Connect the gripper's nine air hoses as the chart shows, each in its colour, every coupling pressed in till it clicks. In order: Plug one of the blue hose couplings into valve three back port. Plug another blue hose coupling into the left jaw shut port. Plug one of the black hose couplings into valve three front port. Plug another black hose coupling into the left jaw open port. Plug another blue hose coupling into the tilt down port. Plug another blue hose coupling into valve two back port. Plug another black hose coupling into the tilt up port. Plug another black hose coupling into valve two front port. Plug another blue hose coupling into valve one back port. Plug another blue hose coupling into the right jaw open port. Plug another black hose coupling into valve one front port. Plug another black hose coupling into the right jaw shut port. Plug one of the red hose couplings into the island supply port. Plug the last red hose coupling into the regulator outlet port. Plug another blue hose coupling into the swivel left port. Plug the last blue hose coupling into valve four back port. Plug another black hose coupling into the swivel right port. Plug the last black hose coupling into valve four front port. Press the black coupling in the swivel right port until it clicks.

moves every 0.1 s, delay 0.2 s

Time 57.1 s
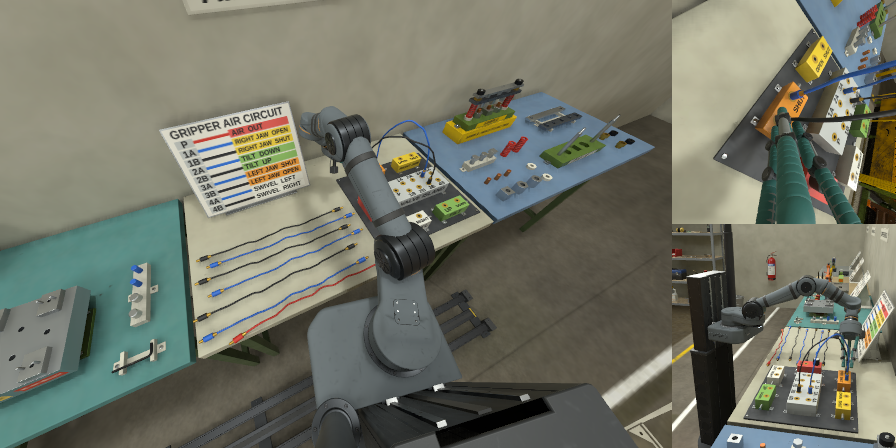C555 R529658429562575525570434527025e509580363 E487555

R484484472495492496500
R489493461493491495500
R494501453492491495500
R496505449492492495500
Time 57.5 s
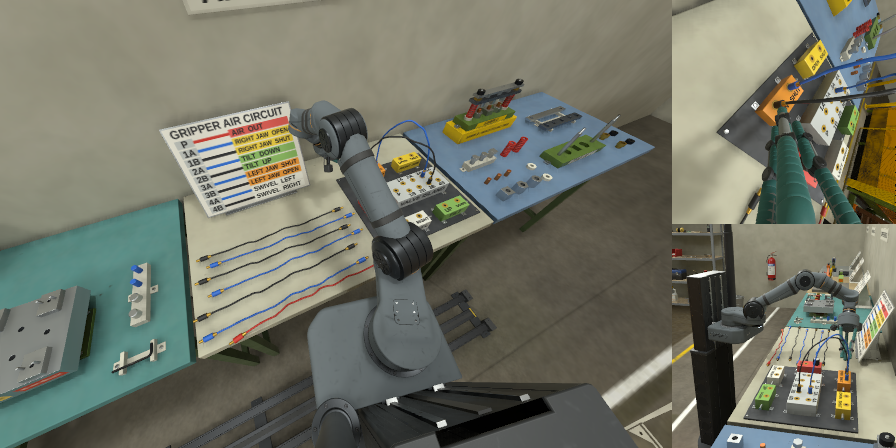C555 R522650422562574526564433538025e506573357 E487555

R497506447492492495500
R496506446492492495500
R496506446492492496500
R496506446492491496500e498490473
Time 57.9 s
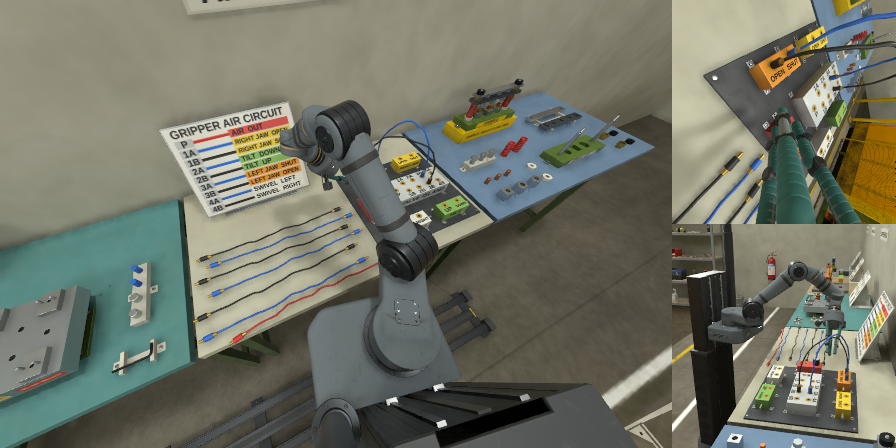C555 R520651401564572528552433553025e505564345 E487555

R496506446491491495500
R497506446491491495500
R495507446491492495500
R495506446491492495500
